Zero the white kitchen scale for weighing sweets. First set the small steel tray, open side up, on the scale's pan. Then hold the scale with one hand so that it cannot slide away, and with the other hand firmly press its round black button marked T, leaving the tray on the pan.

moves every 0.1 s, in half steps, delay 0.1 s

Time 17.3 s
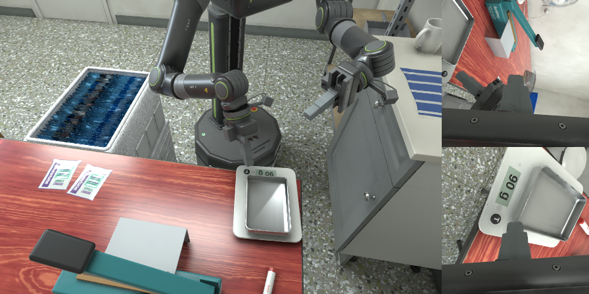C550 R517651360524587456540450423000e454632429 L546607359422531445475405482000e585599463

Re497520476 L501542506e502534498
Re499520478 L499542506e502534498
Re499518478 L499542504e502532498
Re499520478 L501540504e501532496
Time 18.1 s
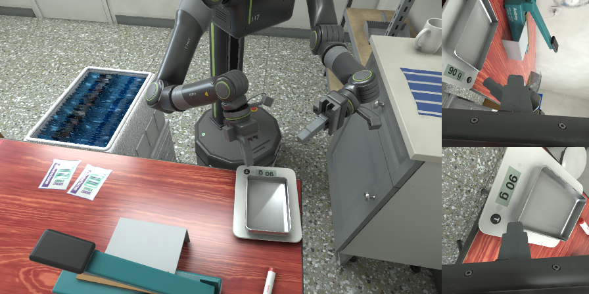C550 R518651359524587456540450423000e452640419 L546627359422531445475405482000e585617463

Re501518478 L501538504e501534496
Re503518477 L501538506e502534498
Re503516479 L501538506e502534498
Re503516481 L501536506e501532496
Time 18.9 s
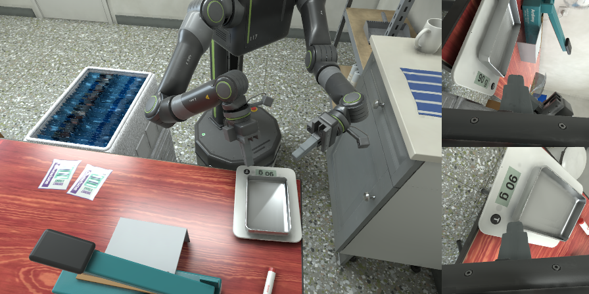C550 R518651360524587456540450423000e452647410 L546644359422531445475405482000e585635463

Re505512489 L501524506e502520498
Re505512491 L501520506e502516498
R501500504e505512491 L501518504e501514496
Re505512493 L499516504e501510496
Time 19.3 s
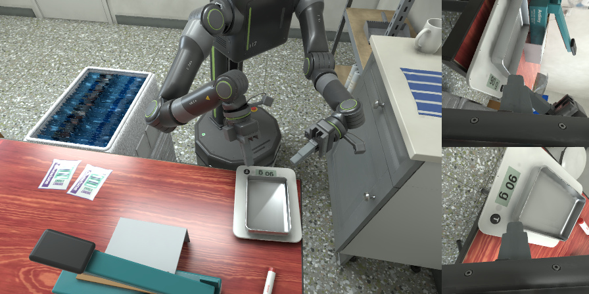C550 R518651360524587456540450423000e452649407 L546650359422530445475405482000e585641463

L501512504e502506498
L501508506e502504498
L501506506e502502498
L499504504e502498498
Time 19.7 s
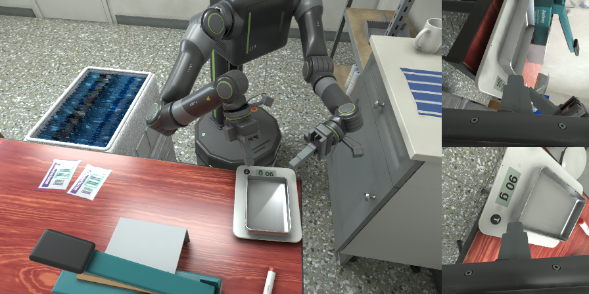C550 R518651360524587456540450423000e453650405 L546653359422530445475405482000e585644463

L499500504
hold
hold
R501514504 L505514509
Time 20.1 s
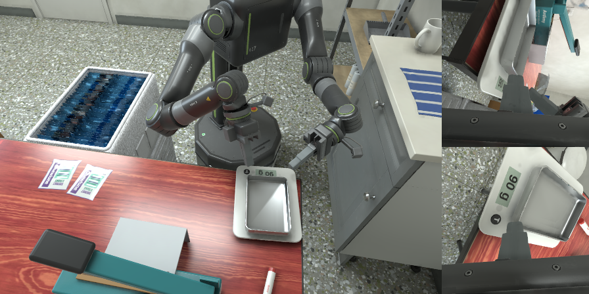C550 R518651360524587456540450423000e453650405 L546653359422531445475405482000e585645463

R501530504 L510528513500500498500
R503534506 L510530511
R503530506498500502500 L507524507
R501518504 L503520506
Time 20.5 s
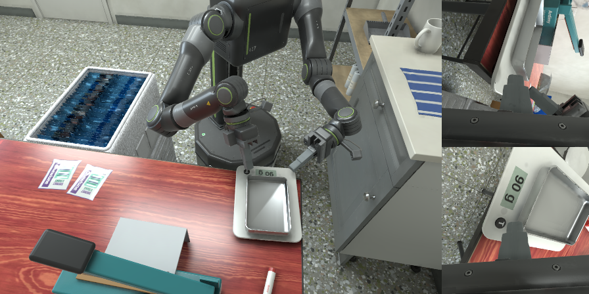C550 R518657360524587456540450423000e452654407 L547658360423531445475405482000e585648464

L501514506
L499506506
hold
hold
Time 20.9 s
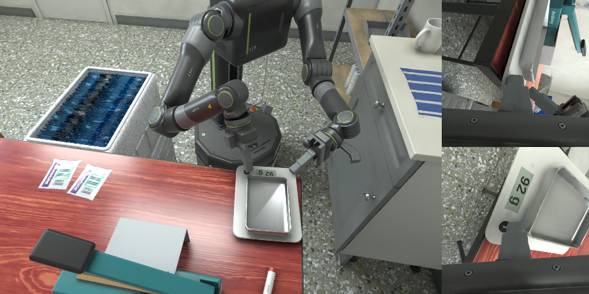C550 R518659360523587455541450424000e453656408 L548661361423531444475405483000e585648465

R500508502
R500518502
R500522502
R500520502
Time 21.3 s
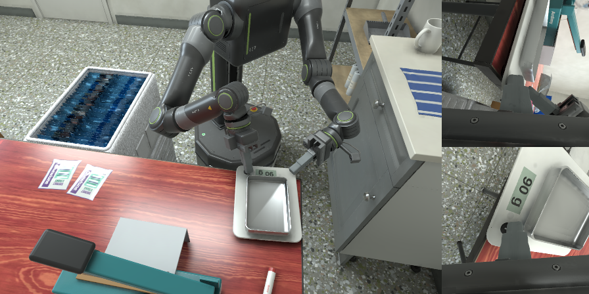C550 R518661360523587455541450424000e453657409 L548661361423530444475405483000e585648465

R500516502 L499506504
hold
hold
R500488502
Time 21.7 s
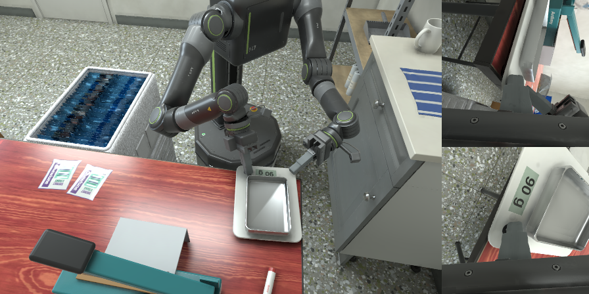C550 R518662360523586454541448425000e453658410 L548661361423530444475405483000e585648464

R502462500504500499540
R519438489507504495540
R535434479515508490540 L501504506
R554458468520512485540 L508488511
